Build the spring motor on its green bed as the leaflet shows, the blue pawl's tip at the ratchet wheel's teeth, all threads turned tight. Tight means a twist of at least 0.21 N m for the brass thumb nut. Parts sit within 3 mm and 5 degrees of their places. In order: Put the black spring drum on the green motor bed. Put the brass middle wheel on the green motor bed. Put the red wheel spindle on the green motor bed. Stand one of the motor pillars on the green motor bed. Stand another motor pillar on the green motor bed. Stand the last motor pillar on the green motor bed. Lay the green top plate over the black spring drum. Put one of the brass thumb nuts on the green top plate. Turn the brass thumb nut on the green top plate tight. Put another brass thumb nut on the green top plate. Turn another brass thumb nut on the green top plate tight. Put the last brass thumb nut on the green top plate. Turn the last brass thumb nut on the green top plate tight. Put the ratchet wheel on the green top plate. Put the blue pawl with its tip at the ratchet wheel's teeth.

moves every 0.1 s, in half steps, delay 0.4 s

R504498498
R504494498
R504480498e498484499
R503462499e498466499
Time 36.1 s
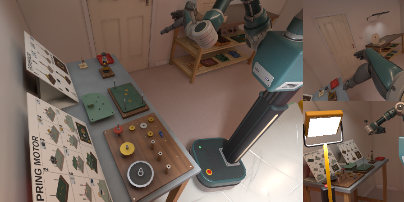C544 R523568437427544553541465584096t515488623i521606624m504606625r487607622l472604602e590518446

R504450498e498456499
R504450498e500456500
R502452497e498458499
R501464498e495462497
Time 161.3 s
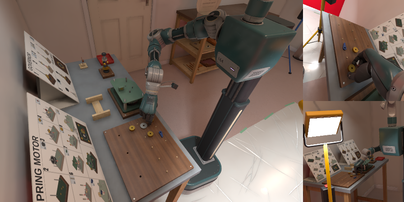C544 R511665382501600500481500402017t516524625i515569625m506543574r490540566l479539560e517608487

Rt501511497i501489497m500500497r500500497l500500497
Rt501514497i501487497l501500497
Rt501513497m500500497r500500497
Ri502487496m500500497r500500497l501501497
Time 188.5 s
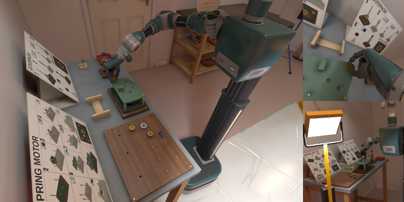C544 R457646437502600499401501485002t502535624i530559625m507545569r490542562l479540556e527589510

Rt513511496i493489495
Ri493488495
Rt511514495i495487495
Rt509515495
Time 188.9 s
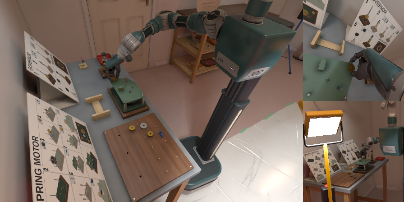C544 R457646437501600499401501485007t506531625i526562626m507545569r490542562l479540556e527589510

Rt503500500i497501500
R503498497t502497500i498504500
Rt501496500i499505500
Rt497497500i504503500
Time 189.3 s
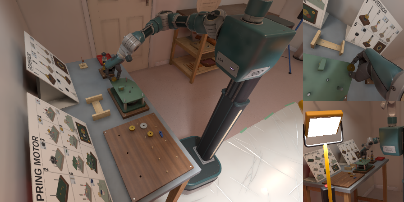C544 R457646437502600500401501485012t514528625i517564625m507545569r490542562l479540556e527589510

Rt490500500i510500500
Rt485505500i514495500
Rt485508500i513493500
Rt493509499i506492499
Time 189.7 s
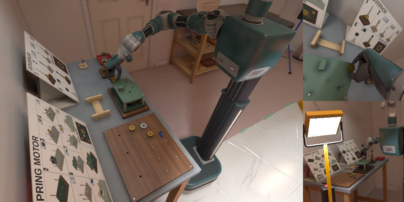C544 R457646437501600499401501485017t516524625i515568625m507545569r490542562l479540556e527589510

Rt503511499i498489498
Rt510514498i493486496
Rt512509499
Rt512508499i494490497
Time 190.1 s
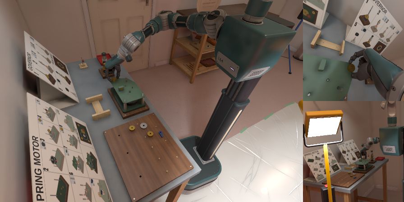C544 R457646437502600499401501485011t500528625i531564625m507545569r490542562l479540556e527589510

Ri494490496
Rt512508498i493490496
Rt512509497i493489495
Rt513510496i493489495
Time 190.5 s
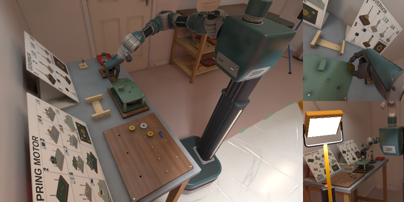C544 R457646437502600499401501485003t502534624i529559625m507545569r490542562l479540556e527589510

Rt512512496i493488495
Rt511514496
Rt509515496i496487496
Rt504500499i497501500
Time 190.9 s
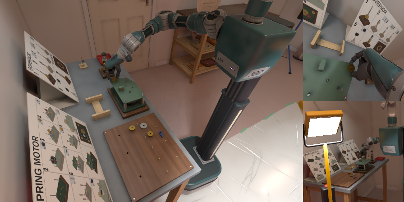C544 R457646437501600499401501485008t507530625i524562625m507545569r490542562l479540556e527589510

Rt502498499i498503500
Rt501496499i499505500
Rt499497500i502503500
Rt493499500i508501500
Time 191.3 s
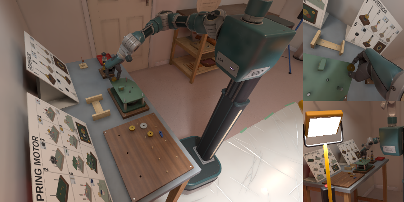C544 R457646437502600499401501485012t515528625i516564625m507545569r490542562l479540556e527589510

Rt487503500i513497500
Rt484507500i514494500
Rt490508500i509493500
Rt499510500i502490499
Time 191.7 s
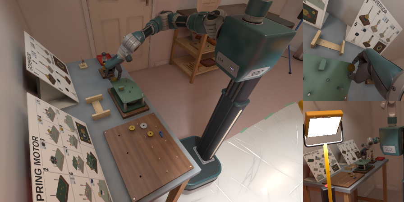C544 R457646437502600499401501485018t515524624i516569625m507545569r490542562l479540556e527589510

Rt508513499i495487497
Rt511514498i493486495
Rt511508499i493489496
Rt511508499i493490496
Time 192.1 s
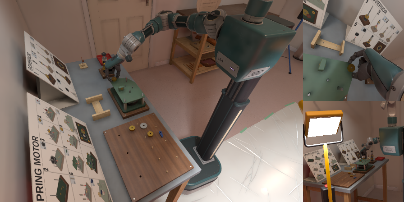C544 R457646437502600499401501485009t499530624i531563625m507545569r490542562l479540556e527589510

Rt512508498i493490496
Rt512509498i493490496
Rt512510496i493489495
Rt512512496i493488495
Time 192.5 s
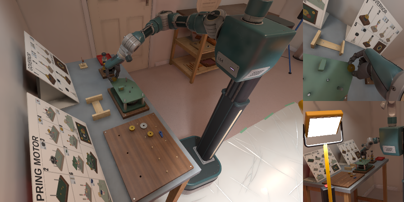C544 R457646437501600499401501485003t503534624i529560625m507545569r490542562l479540556e527589510

Rt511513495i494487495
Rt510514496
Ri498487496
Rt502499500i498502500
